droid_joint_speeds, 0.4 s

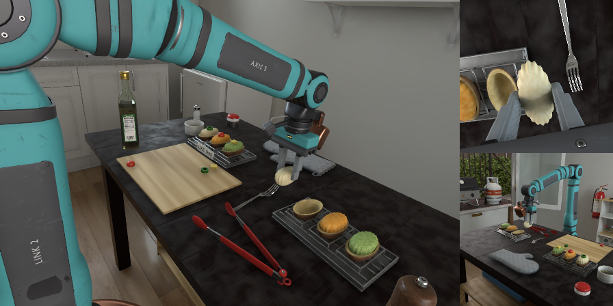R joints -8 -3 111 0 72 -3, 606 75 127, -1 1 -100, -18 98 1, 38. Camera 140 -382 474, 47 77 -44, 87 -49 8

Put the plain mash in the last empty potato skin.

[0.20, 0.10, -0.03, 0.00, -0.09, -0.05, 0.67]
